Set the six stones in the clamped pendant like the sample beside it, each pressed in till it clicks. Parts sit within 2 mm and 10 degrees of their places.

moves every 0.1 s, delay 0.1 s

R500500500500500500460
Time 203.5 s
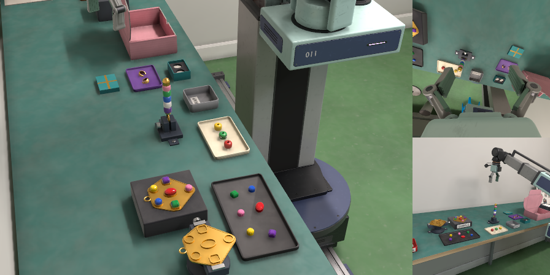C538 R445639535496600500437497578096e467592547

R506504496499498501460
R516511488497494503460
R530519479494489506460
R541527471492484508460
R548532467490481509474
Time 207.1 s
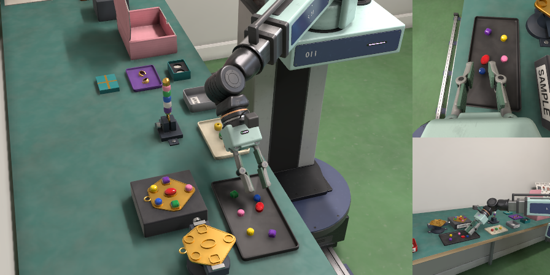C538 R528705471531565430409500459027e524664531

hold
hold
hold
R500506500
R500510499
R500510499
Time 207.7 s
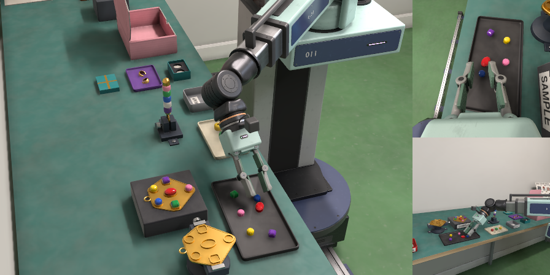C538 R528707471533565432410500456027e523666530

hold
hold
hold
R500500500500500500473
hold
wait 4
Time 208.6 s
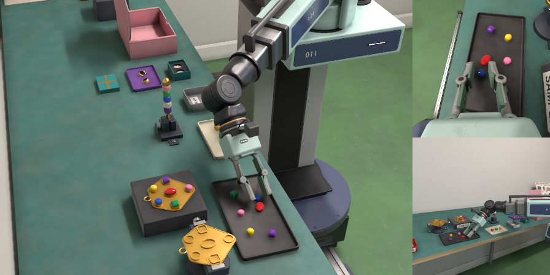C538 R528709470533565431410500456027e523667530

hold
hold
hold
hold
R499493500500501500500
R499481499
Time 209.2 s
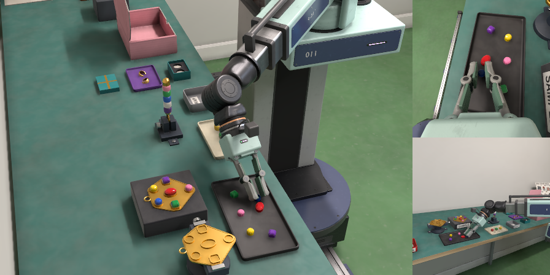C538 R528708470533565431410500456013e523667530

R496465495500502500500
R493452488500503500500
R486449477500503500500
R479452467500503500500
R473462457499504500500
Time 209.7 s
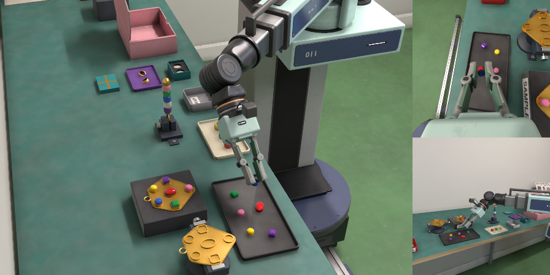C538 R524690464531565431409500460013e520652524

R469473450499504499500
R467485446499504499500
R465495444500504500500
R464503444500504500500
R465508444500504500500
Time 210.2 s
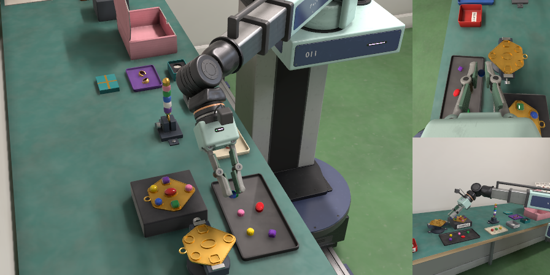C538 R510684442527565429406500465013e508647503

R465514445500504500500
R466519446
R471521455500503501500
R480517468
R490512483
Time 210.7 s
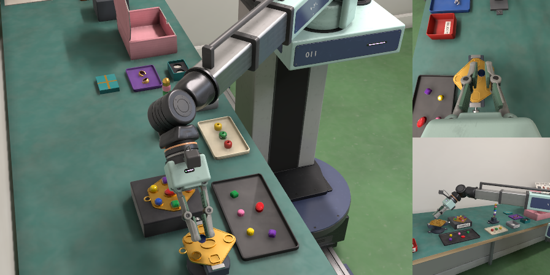C538 R497691421524565428405500469013e497653483

hold
hold
hold
hold
R499503500
R499506500499500499500
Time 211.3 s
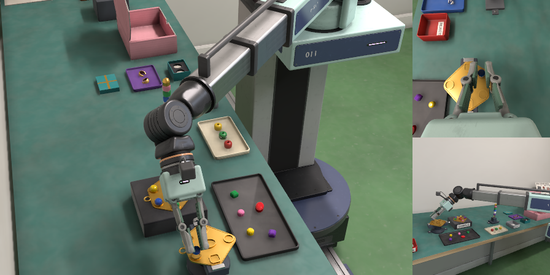C538 R496693419523565428405500469013e496654482

R499508500
R500508500
R500506500
hold
hold
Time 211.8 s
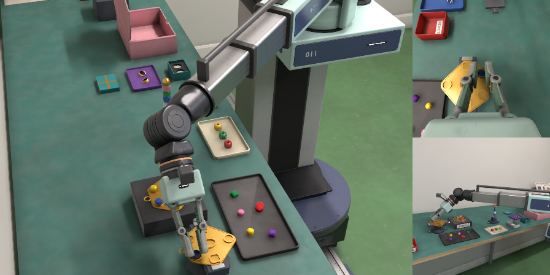C538 R496695419524564427405500469013e496657482

R500507500
R500511500
R500513500
R500515500
hold
R501512500
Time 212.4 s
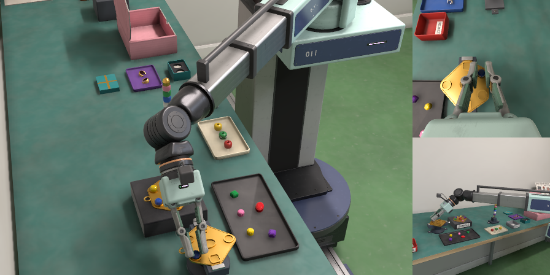C538 R496695419524562425405500470013e496659482

R501507500503500501500
R501503500
R501500500
R500499500
R500498500
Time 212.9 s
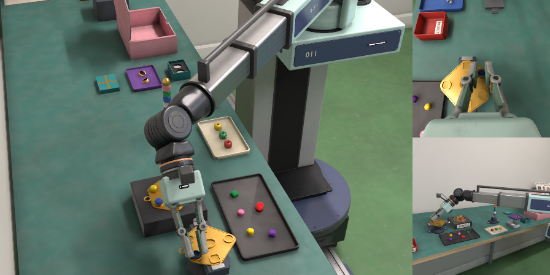C538 R496695419523564426405500470013e496657482

hold
hold
R500498501500500500510
R500498501500500500508
hold
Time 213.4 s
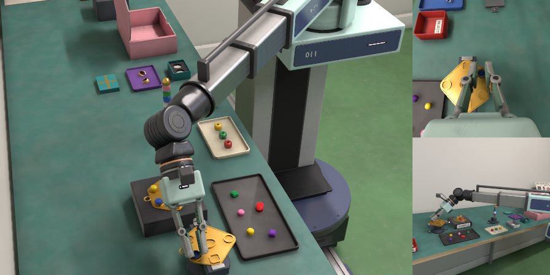C538 R496695419523564427405500470021e496657482

hold
R500497502500498500500
R500490506500493500500
R506487515500488500513
R516488526500483500500
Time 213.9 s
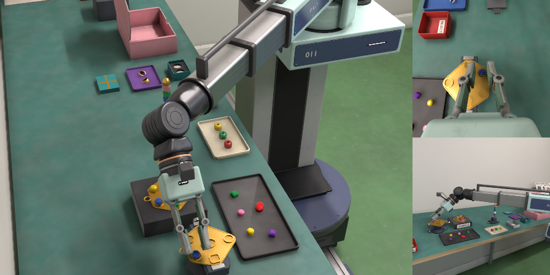C538 R496692421528564429407500464021e494654483

R526493536500480500500
R531499541500478500500
R533504542500477500500
R533508542501477500500
R533510542501477500500
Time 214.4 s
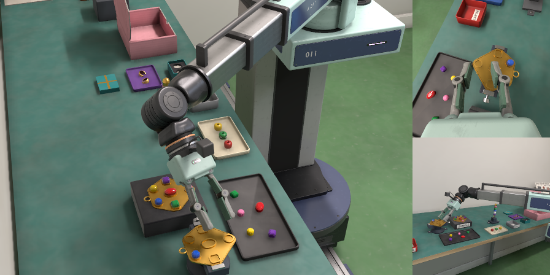C538 R509692437548565441422500437036e496654492

R532512542501477500500
R532514541500477500500
R531516540500477500500
R530520539500477500500
R529524537501477500500
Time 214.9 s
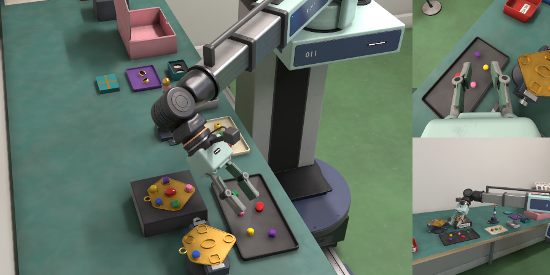C538 R522698455564565460447499415036e500659498

R524524530501480500500
R516521519501485500500
R509514510500491499500
hold
R501503501500498500500
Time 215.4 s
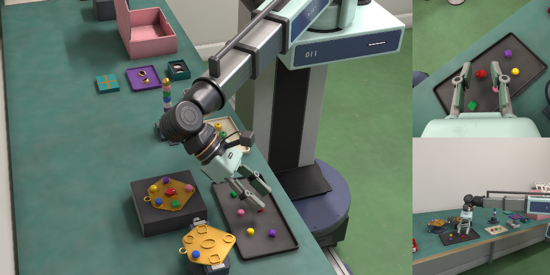C538 R529705463572565474465500406036e502666499

R500501500
hold
hold
R500505500
R500510500500499500500
R500510500
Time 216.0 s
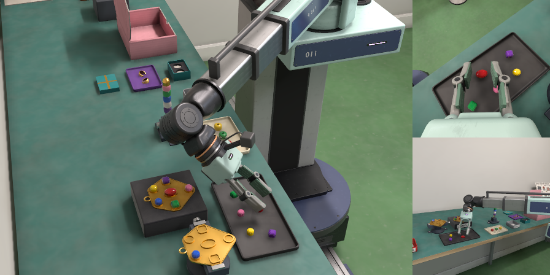C538 R529706463572565474466500406036e502667498

hold
hold
hold
R500500500500500500463
hold
hold
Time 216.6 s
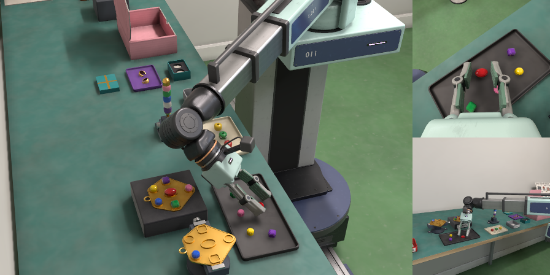C538 R529709463572565475467500406033e502668498

hold
hold
hold
R498497498500502500500
R496490495500506500500
R492484490500512500500
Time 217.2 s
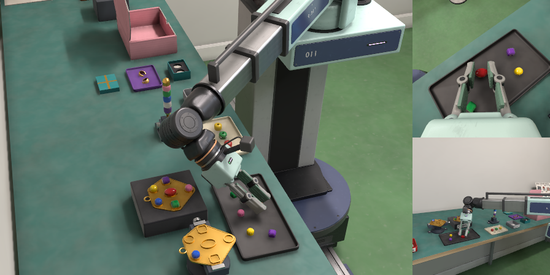C538 R528708463571565473465500406023e502667498

R488479483500517500500
R484478478500520500500
R481479474500521500500
R479480473500522500500
R479482472500522500500
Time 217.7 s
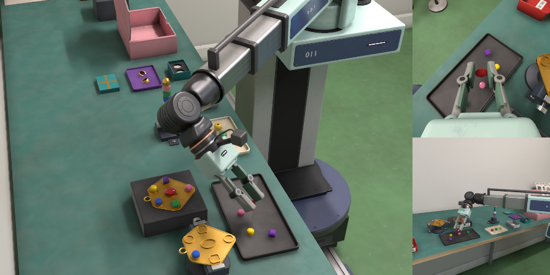C538 R522699454561565455441500419023e501660500

R478483471500522500500
R478485471499522500500
R478486470499522500500
R479487470499522500500
R478488470500523500500
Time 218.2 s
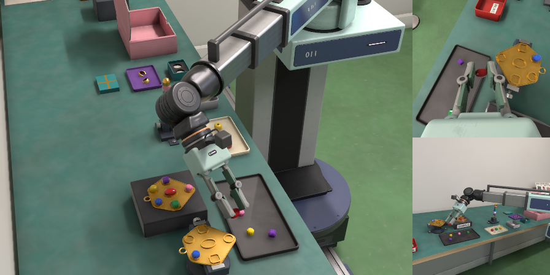C538 R513692441544565438418500442023e501654497

R478490470500523500500
R477494469500522500500
R478500469500522500500
R481504474499519500500
R488507484499514500500
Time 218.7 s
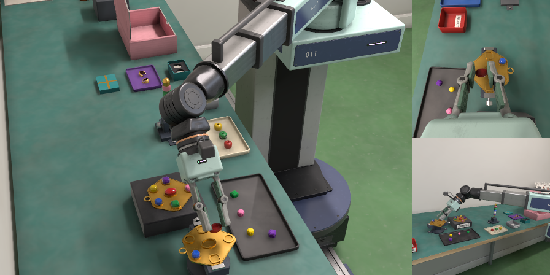C538 R503690428523565428404501471023e503653491

R494507493500508501500
R498505498500504500500
hold
hold
hold
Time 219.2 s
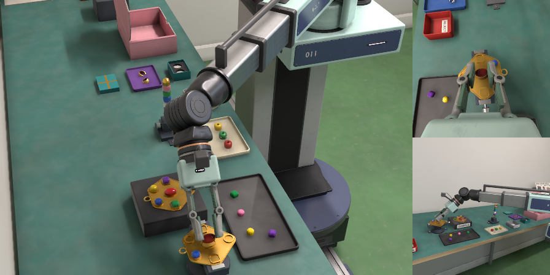C538 R502692427517565426402501478023e505654490

R500503500500500501500
R500506500
R500508500
R500509500
R500510500
R500512500
